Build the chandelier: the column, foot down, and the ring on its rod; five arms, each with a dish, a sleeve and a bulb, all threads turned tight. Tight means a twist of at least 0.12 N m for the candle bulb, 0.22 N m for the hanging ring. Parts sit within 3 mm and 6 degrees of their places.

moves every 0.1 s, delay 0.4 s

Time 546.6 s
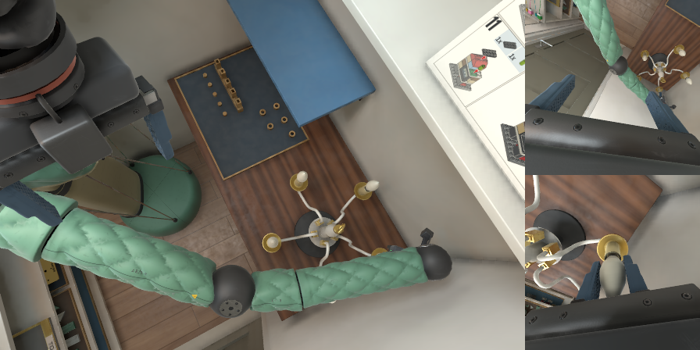C576 R608737240499600501580501440034e481679223 L463570264498596471577520561110e458555399

hold
R498498501500501500500
R499498501500497500500
R498498501500476500500
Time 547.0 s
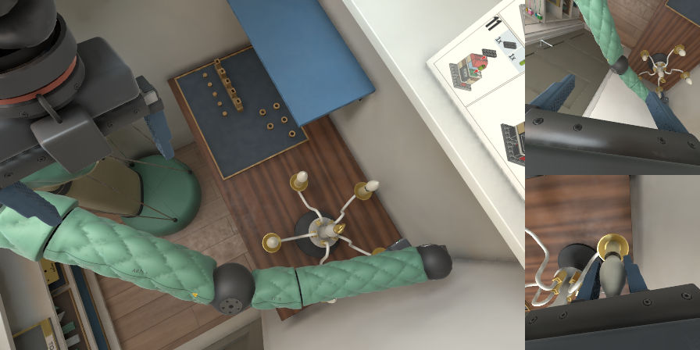C576 R608737240499600501549501413039e481681224 L463570264498596471577520561110e458555400

R498497501501456500500
R498497501501446500500e510486515
R498497501501446499500
R498497500501445499500
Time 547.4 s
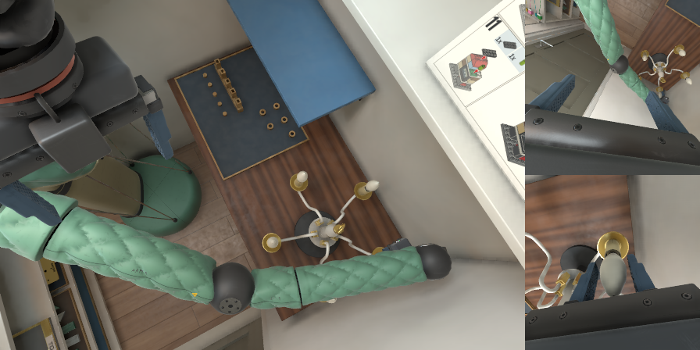C576 R608737240499600501553501415046e481681224 L462570264498596471577520561110e458556399

R498498501501445500500
R498498502501445500500e510487517
R498497501501446499500
R498497500501445499500
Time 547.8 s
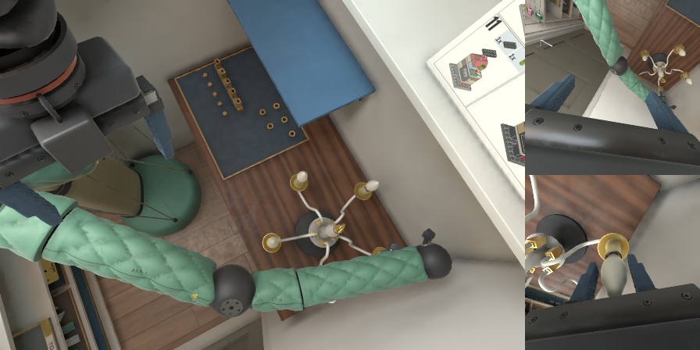C576 R608737240499600501598501480046e481678223 L463570264498596471577520561110e458555399

R497498501501446500500
R498498501501444500500
R498498501501444500500e511488518
R498498501501446499500
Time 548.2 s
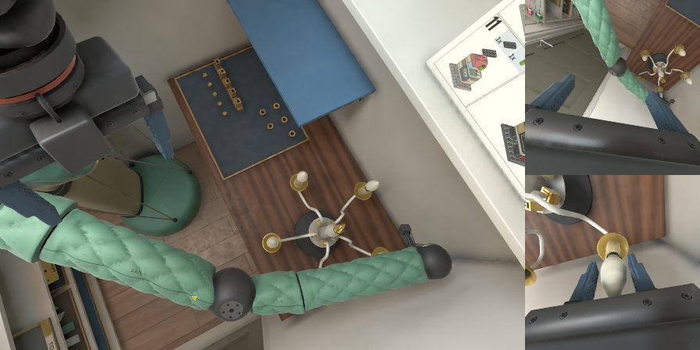C576 R608737240499600501574500568046e481676221 L463570264498596471577520561110e458555400

R498496500501446499500
R497497502501444500500
R498497502501446499500
R498498502501446499500
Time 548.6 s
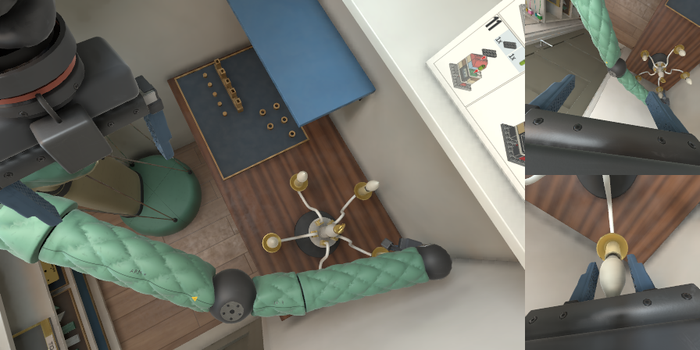C576 R608737240498600501509499600046e482674220 L463570264498596471577520561110e458556399

R498498501500448500500e510491521
R498498502500459500500
R498497501500476499483
R498498501500488499500
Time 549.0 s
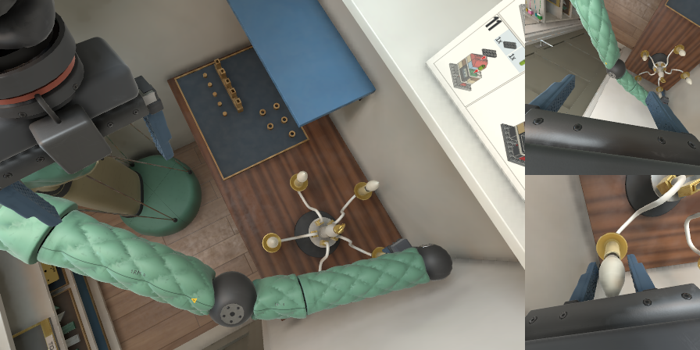C576 R608737240499600501425498566046e482673219 L462570264498596471577520561110e458556399

hold
hold
hold
hold
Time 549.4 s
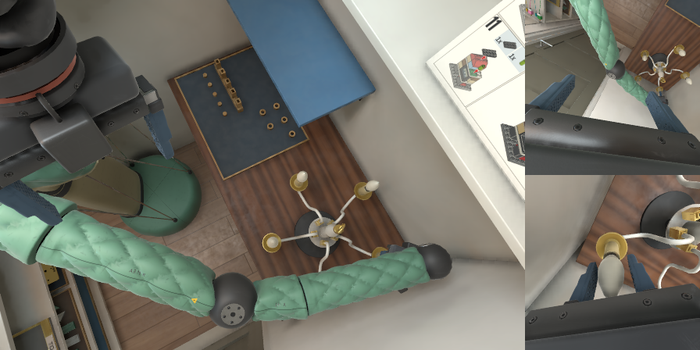C576 R608737240499600500404499528037e482671219 L463570264498596471577520561110e458555400

R498497502500524500500
R498497502500547500500
R497498501500554500500e510499521
R497498501499554501500
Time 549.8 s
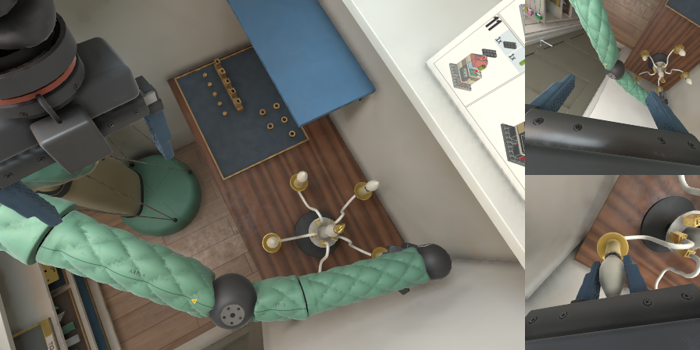C576 R608737240499600500404499528034e482671219 L463570264498596471577520561110e458555400

R498498501499556501500
R498498502499556500500
R497498501499555500500
R497497501500555500500e509499520
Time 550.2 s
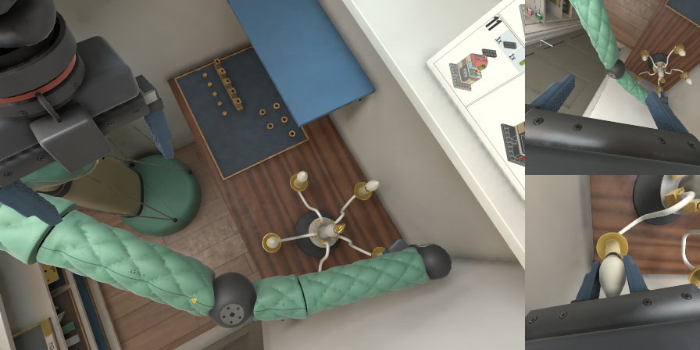C576 R608737240498600501459499591034e482672220 L462570264498596471577520561110e458555400

R498498501500556500500
R498498500499554500500
R498498501499555500500
R498498501499555500500e509498521
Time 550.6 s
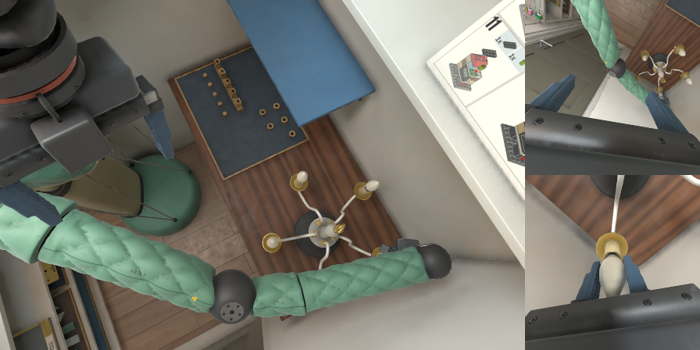C576 R608737240499600501532500595034e481675221 L463570264498596471577520561110e458555400

R498498502499555500500
R497497501499555500500
R497497501500554500500
R498498502500554501500e510495524
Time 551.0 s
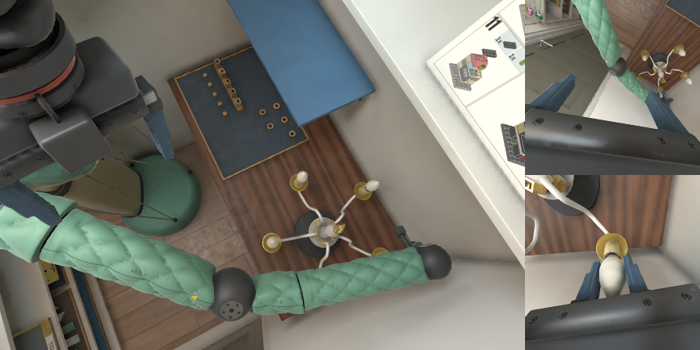C576 R608737240499600501592501540034e481677222 L462570264498596471577520561110e458555400

R498498502499555501500
R497498502499553501500
R497498501500541501500
R497498501500526500512
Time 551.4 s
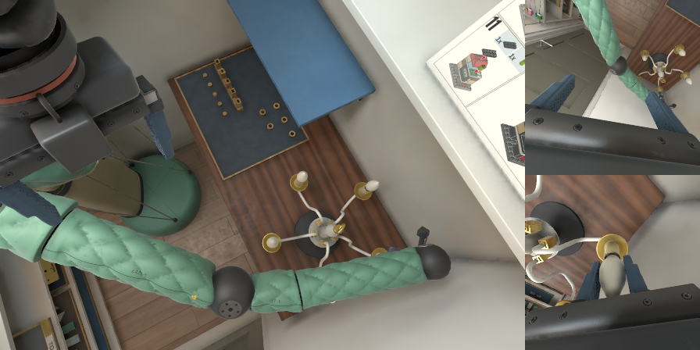C576 R608737240499600501586501449034e481679223 L462570264498596471577520561110e458555399

R497498501500512500500
hold
hold
hold
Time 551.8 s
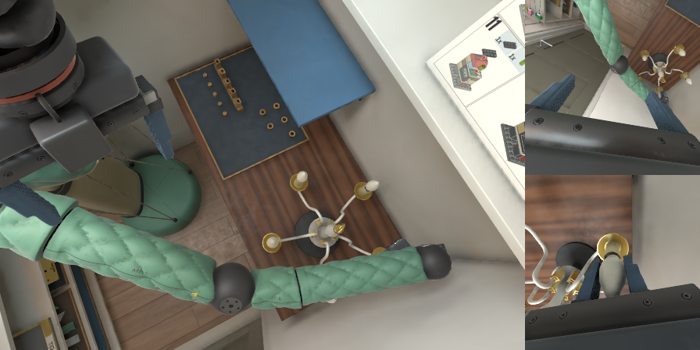C576 R608738240499600501549501413045e481681224 L463570264498596471577520561110e458555400

hold
R498497501500477500500
R498497501501453500500e511486516
R498497501501446499500
R498497500501446499500
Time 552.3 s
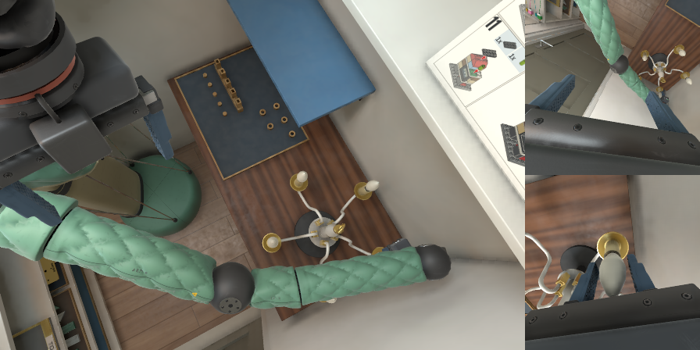C576 R608738240499600501552501415046e481681225 L462570264498596471577520561110e458555399

R498498501501445500500e511486517
R498497501501445500500
R498497501501445499500
R498498502501445499500
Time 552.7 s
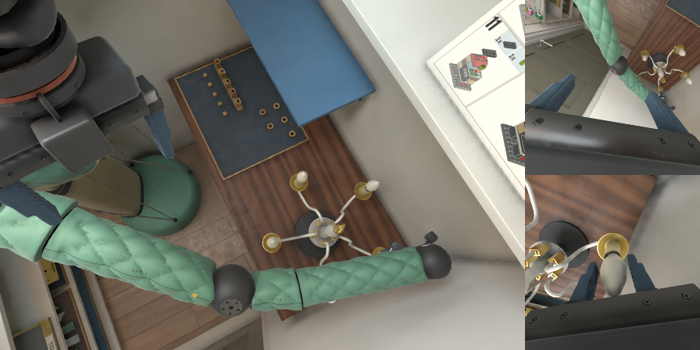C576 R608738240499600501598502480046e481679223 L462570264498596471577520561110e458555399

R498498501501445499500
R498497501501444500500e510487517
R498497501501446500500
R498497500501445499500
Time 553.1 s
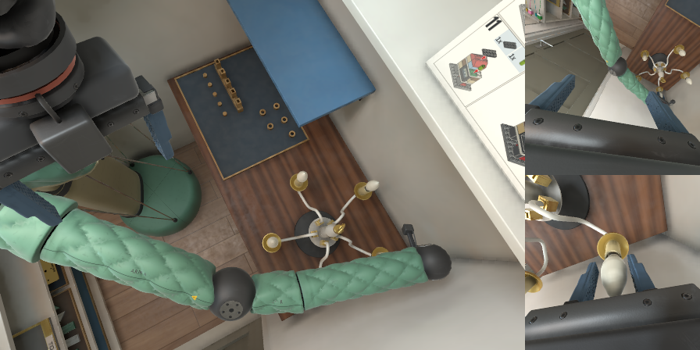C576 R608738240499600501586501550046e481677222 L462570264498596471577520561110e458555399

R498498501501445499500
R498497501501445500500
R498497502500446500500
R498498502500446499500e510491518
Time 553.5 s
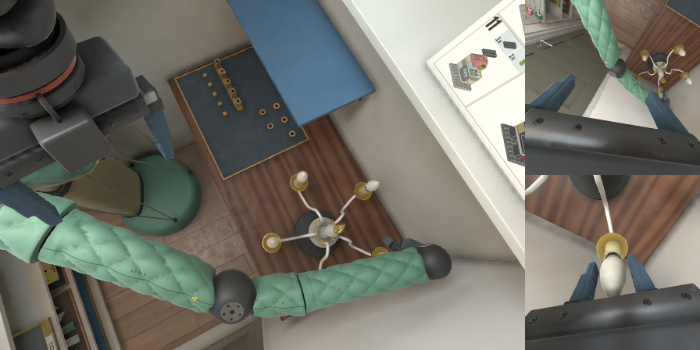C576 R608738239499600501508499600046e481674220 L462570264498596471577520561110e458555400

R497498501501445499500
R498497500501448500500
R498498501501460500500
R498498502500475500482
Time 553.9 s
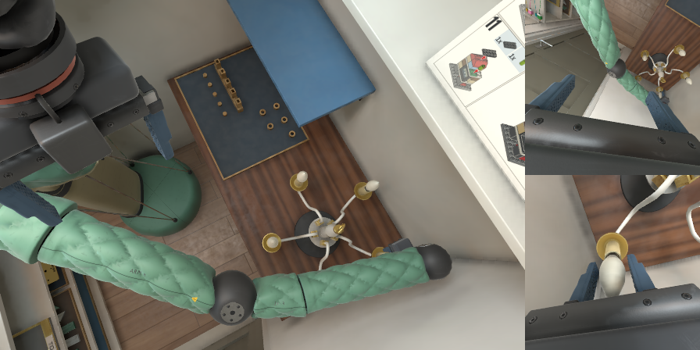C576 R608738240499600500439499579046e482673220 L463570264498596471577520561110e458555400

R498498501500488499500
R498497502
R498497501500500500500
hold
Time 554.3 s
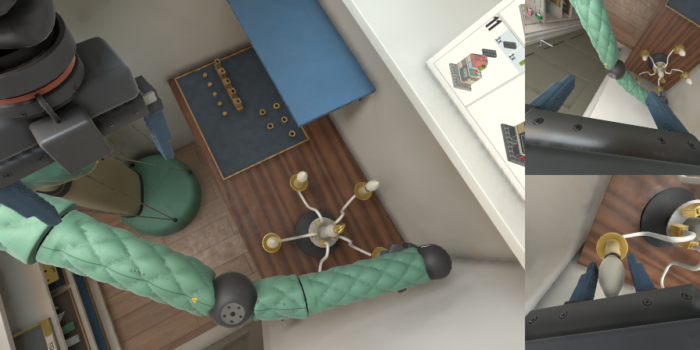C576 R608738239498600501405498531046e482672220 L462570264498596471577520561110e458555400

hold
R497497501500504500500
R497497501500523500500
R497498502500543500500e510499521
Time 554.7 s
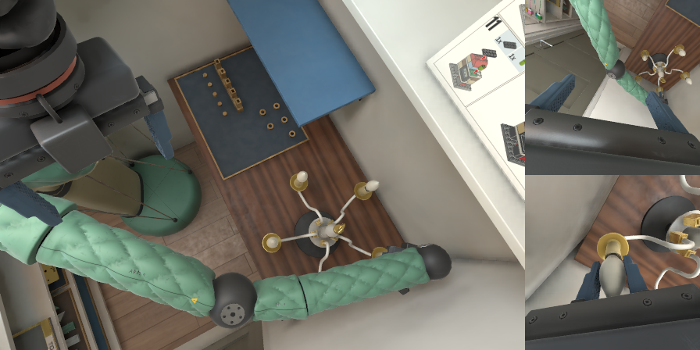C576 R608738240499600500404499528034e482672219 L463570264498596471577520561110e458555400

R498498502499552500500
R498498501499553501500
R498498501500554500500
R498498501500553500500
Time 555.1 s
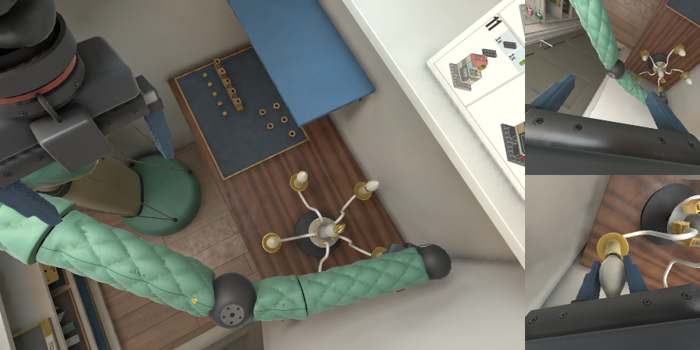C576 R608737240499600500425499566034e482672219 L462570264498596471577520561110e458555400

R497498501499554500500e509499521
R498497502499553500500
R498497500499553500500
R498497501499553500500
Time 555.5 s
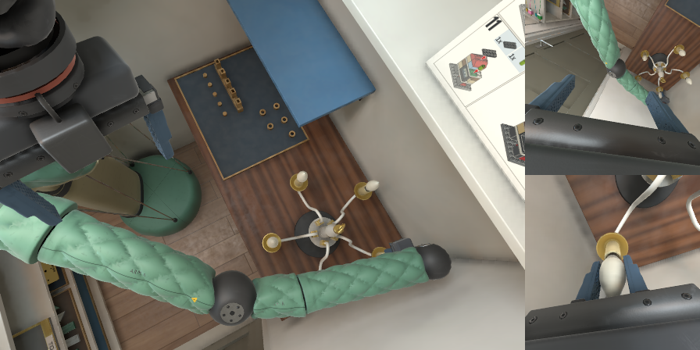C576 R608738240499600501488499599034e482675221 L463570264498596471577520561110e458556400

R498497501500554500500e509497521
R498498501500553500500
R497497501499550500500
R497497501499544500500
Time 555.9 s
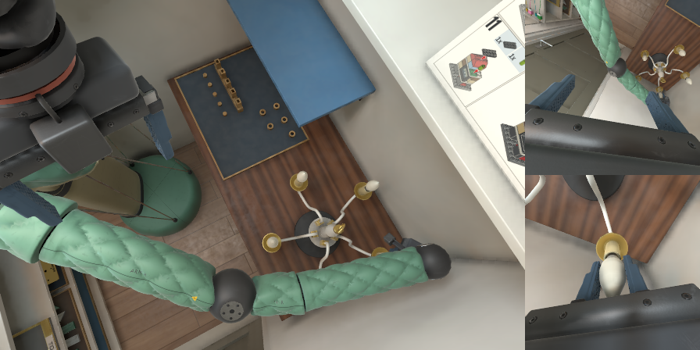C576 R608738240499600500572501570034e481676222 L462570264498596471577520561110e458555400

R498498501500540501500
R498498502500538501500
R498498502499538500500e510494520
R498498502499537500500
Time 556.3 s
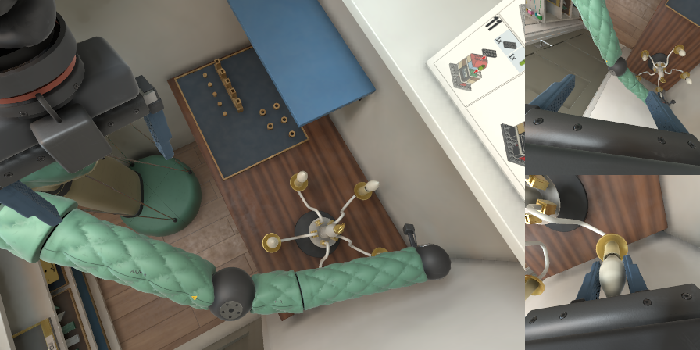C576 R608738239499600500599501513034e481678222 L463570264498596471577520561110e458555400

R498498501500538500500
R498498501500538500500
R497498501499535500500
R497499502499528500500
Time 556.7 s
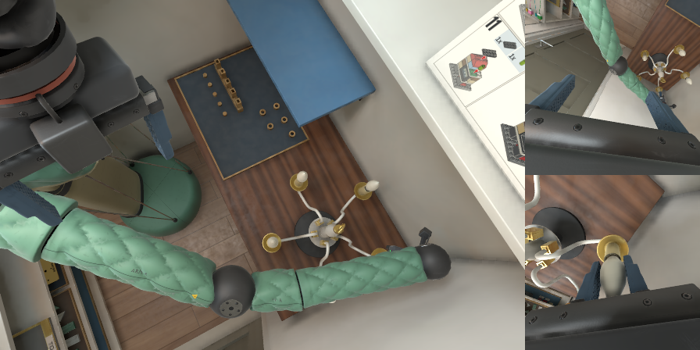C576 R608738240499600500590501457035e481679223 L462570264498596471577520561110e458555400

R497500502500520501500
R495499503500513501500
R495499503500508500500
hold
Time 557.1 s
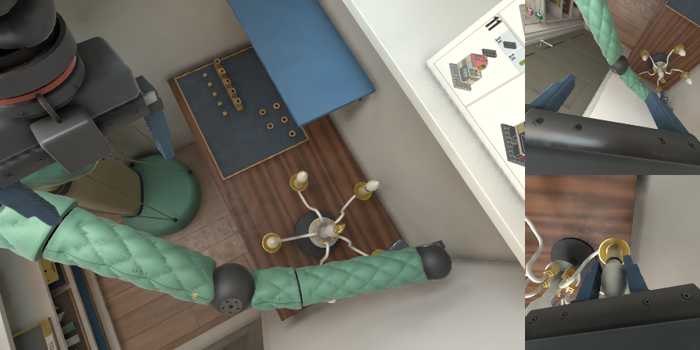C576 R608737239499600500559501419034e481680225 L463570264498596471577520561110e458555400

R494500503
hold
hold
R494500503501501501513
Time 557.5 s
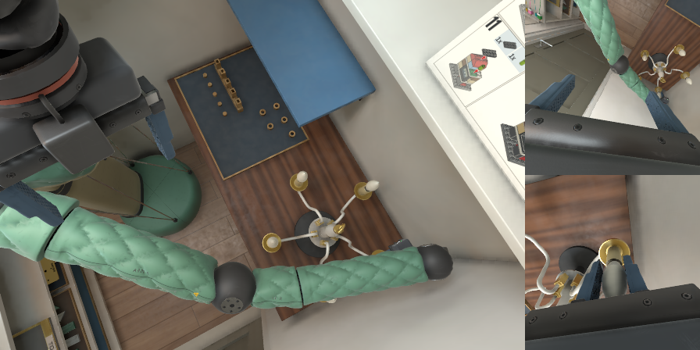C576 R609737239499600500548500412033e481681225 L463570264498596471577520561110e458555400

hold
hold
hold
hold
R499498501
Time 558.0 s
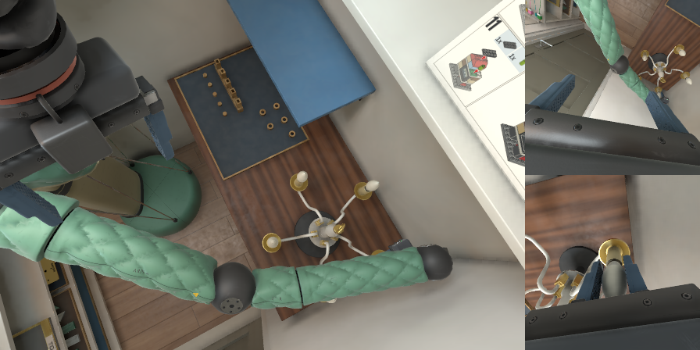C576 R609737239499600500548501412033e481681225 L463570264498596471577520561110e458555400

hold
hold
hold
hold
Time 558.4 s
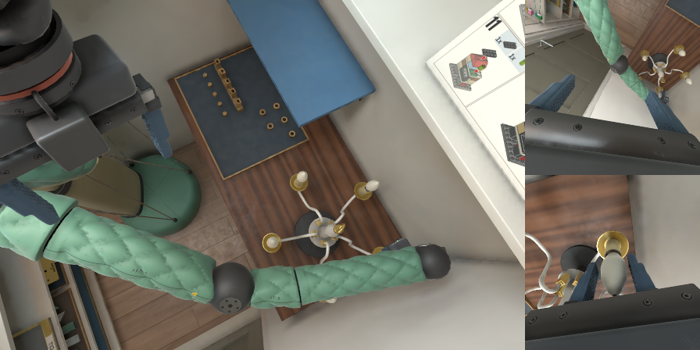C576 R608738240499600501547501412046e481681225 L462570264498596471577520561110e458555400

hold
hold
R501490503
R505482505
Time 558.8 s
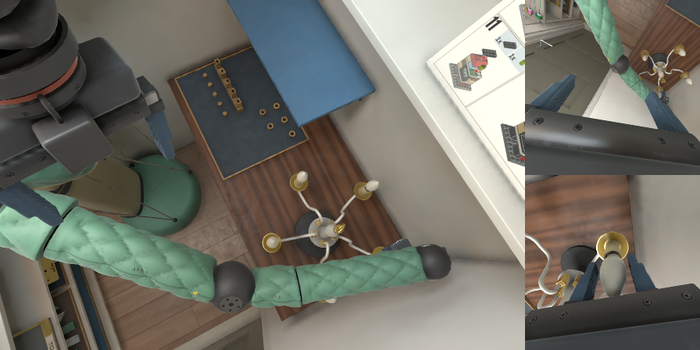C576 R608738240498600501547502412046e481681225 L463570264498596471577520561110e458555399

R508472507
R509466508e521467529
R509460507e520464529
R506459506e518466527
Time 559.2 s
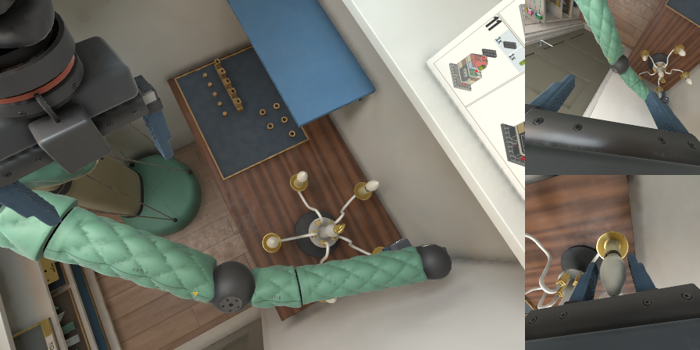C576 R609735240499600501547502412046e482679227 L462570264498596471577520561110e458555400

R503468505
R501477503
R499487503
hold
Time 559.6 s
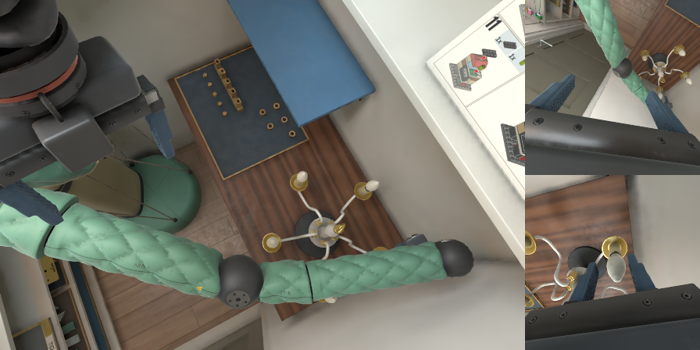C576 R614721243498600501547501412046e487669230 L463570264498596471577520561110e458555399

hold
hold
hold
hold
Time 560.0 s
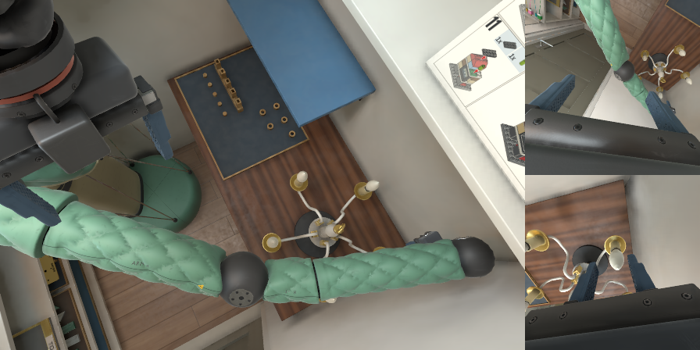C576 R615713244498600501547501412046e488665231 L462570264498596471577520561110e458555399

hold
hold
hold
hold
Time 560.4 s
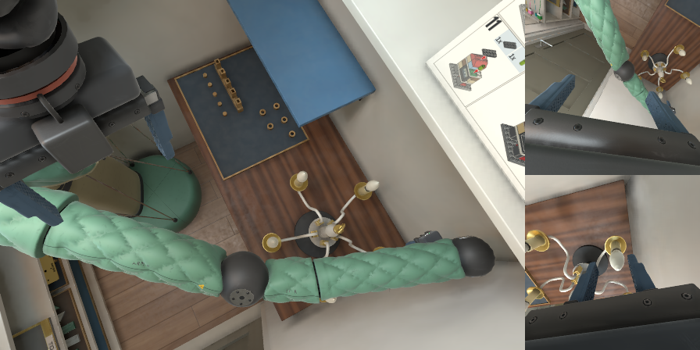C576 R615713244498600501547501412046e488666231 L463570264498596471577520561110e458555399

hold
hold
hold
hold
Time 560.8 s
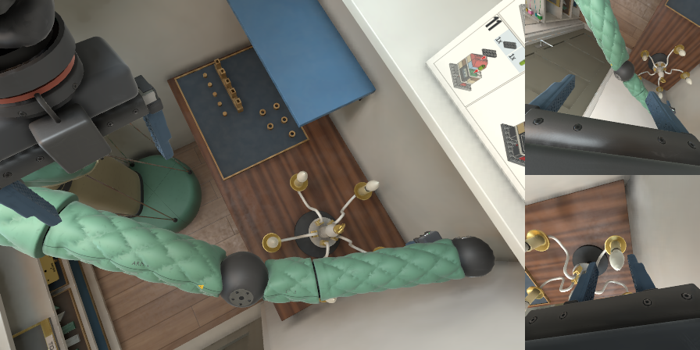C576 R615713244498600501547501412046e488666231 L462570264498596471577520561110e458555399

hold
hold
hold
hold
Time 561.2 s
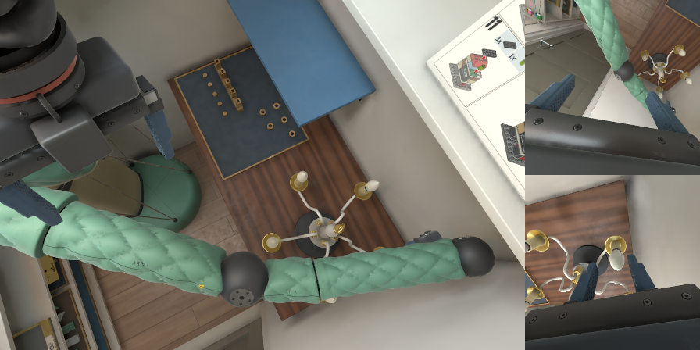C576 R615713244498600501547501412046e488666231 L463570264498596471577520561110e458555399

hold
hold
hold
hold
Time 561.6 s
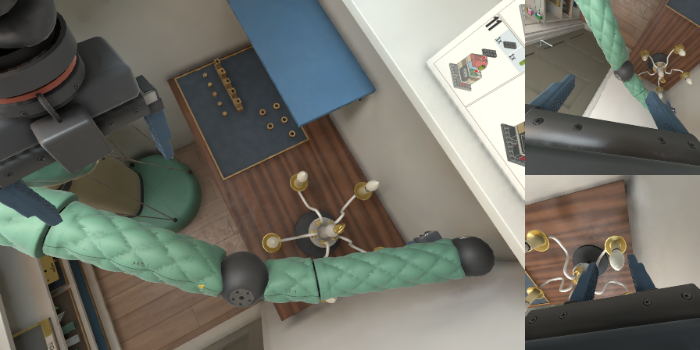C576 R615713244498600501547501412046e488666231 L463570264498596471577520561110e458555399

done
